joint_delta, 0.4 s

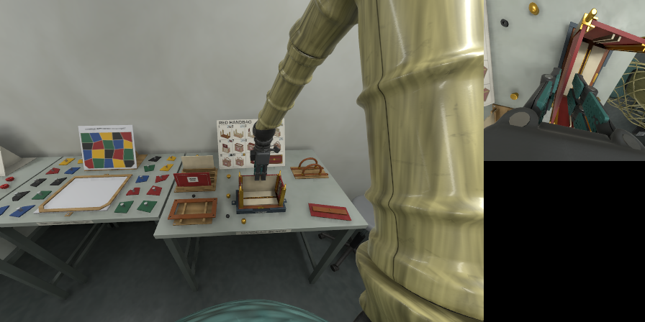R joints 149 4 -1 116 -6 -33 104, 666 -254 144, 1 0 -100, -98 21 -1, 24. Torso joints 605. Base. Camera 135 -23 648, 78 -21 -59, -26 -97 0

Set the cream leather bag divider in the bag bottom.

R527497501491507464496500 B500500500
